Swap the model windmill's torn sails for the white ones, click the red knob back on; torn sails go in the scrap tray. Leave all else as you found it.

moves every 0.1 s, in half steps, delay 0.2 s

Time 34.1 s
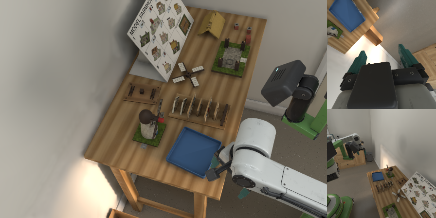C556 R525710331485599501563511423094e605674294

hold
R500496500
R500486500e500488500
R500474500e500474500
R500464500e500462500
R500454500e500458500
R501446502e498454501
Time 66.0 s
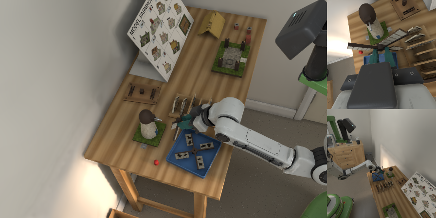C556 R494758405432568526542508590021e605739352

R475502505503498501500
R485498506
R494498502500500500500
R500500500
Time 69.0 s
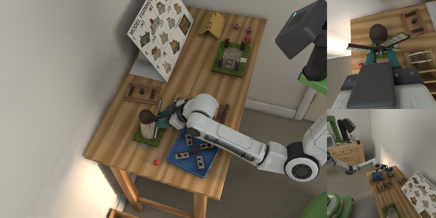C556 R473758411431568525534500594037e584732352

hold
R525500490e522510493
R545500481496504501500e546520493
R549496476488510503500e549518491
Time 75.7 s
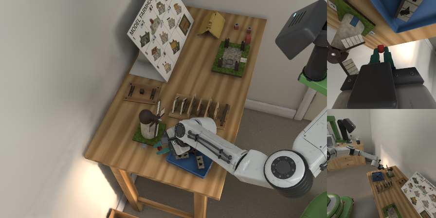C556 R472768386432572509542548423017e560688324

R522486521558448492500
R521488524559448491500
R521488524559448491500
R521488524558448489500
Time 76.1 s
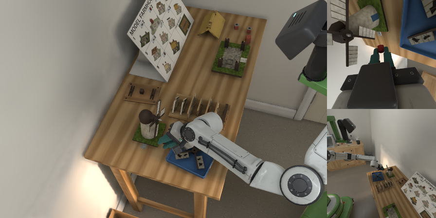C556 R476766391431571513566569470017e572704324

R523486523558448489500
R523486523559450487500
R522486521559450487500
R520488523559450487500
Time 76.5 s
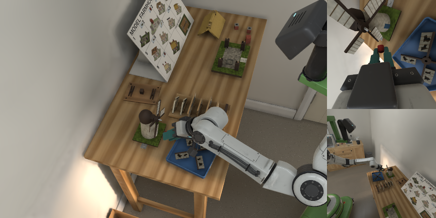C556 R481763396431570517572564527017e584719330

R521488524558450485500
R520488523555454484500
R518490519549460486500
R511490517540466487500
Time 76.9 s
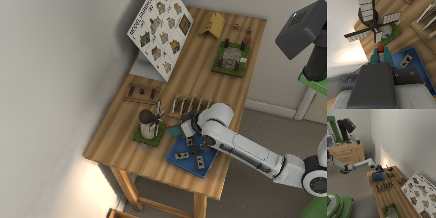C556 R485760401431569522558535574017e595732342

R494492519529474490500
R476496521520482494500
R471498518511492498500
R475498510
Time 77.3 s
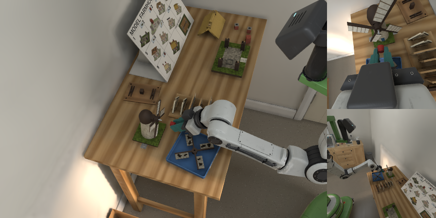C556 R487758405431568525538505592017e600738353

R486498505
hold
hold
hold
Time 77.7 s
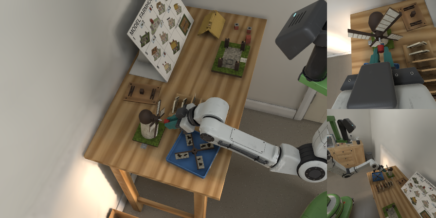C556 R482758407431568526535500594017e594737353

R492500503
R485500506
R481500508
R485498506
R486498505
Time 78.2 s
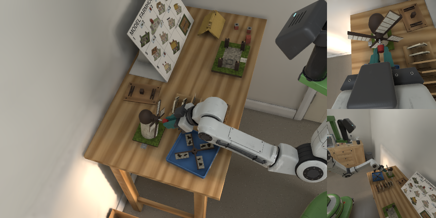C556 R480758408431568525535500594017e591735353

R486498505
R491498504
hold
hold
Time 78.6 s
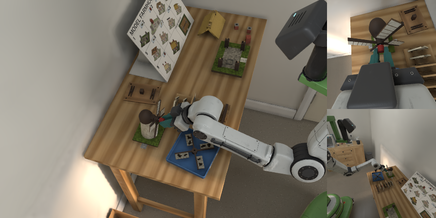C556 R477758409431568525535500594017e589734353

R493500505
R489500505
R483500507
R478500507
R477498509
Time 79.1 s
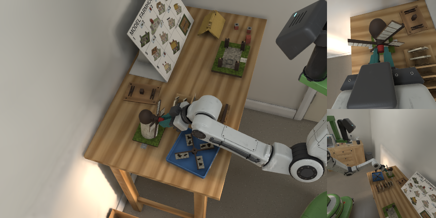C556 R477758409432568525534500594017e588734353

R477498509
hold
R481498508
hold
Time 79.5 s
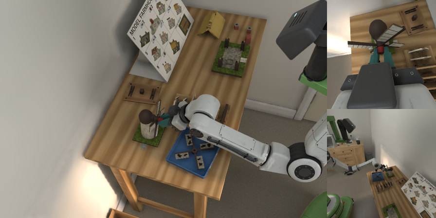C556 R476758409432569525534500594017e586733353

hold
R489498505
R492498503
R497498502
R500498500
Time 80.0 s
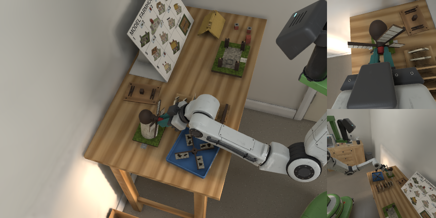C556 R476758410432569525534500594017e586733353

R503498501
hold
hold
R503498501500500500520
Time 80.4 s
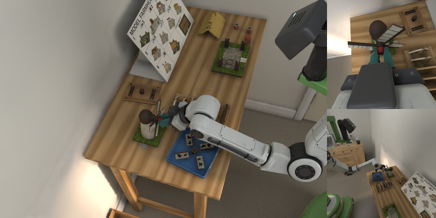C556 R476758410431568525535500594017e587734353

hold
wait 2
R502500499
hold
hold
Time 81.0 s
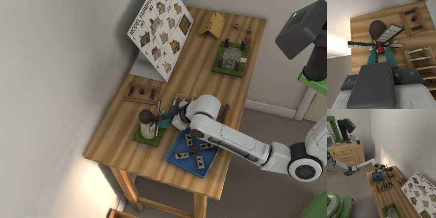C556 R476758410431568525535500594035e587734353

hold
R525498490500500500540
R550496481500500500540e556524503
R570482474500500500540e576530509
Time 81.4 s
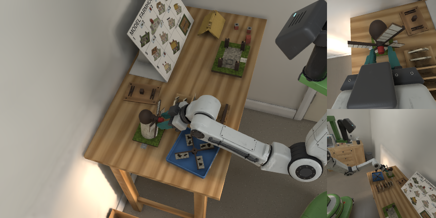C556 R476758409431568525535500594037e587734353

R577468471500500500540e581530515
R577454474500500500540e574526520
R568448475500500500540e558518514
R557454481500500500540
